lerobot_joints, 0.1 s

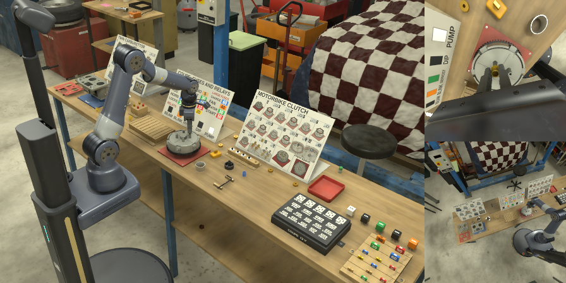R joints 4 33 87 0 61 41, 508 -29 130, -1 0 -100, -71 -71 0, 18. Torso joints 528. Base. Camera -565 -1216 1099, 60 58 -55, 70 -72 0
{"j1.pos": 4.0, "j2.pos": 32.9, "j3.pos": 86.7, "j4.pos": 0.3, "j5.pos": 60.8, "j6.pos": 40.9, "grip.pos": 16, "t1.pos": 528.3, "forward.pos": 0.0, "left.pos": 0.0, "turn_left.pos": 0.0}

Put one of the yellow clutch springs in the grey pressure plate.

{"j1.pos": 4.1, "j2.pos": 33.6, "j3.pos": 86.5, "j4.pos": 0.6, "j5.pos": 60.6, "j6.pos": 40.6, "grip.pos": 0, "t1.pos": 528.3, "forward.pos": -0.1, "left.pos": -0.1, "turn_left.pos": 0.0}
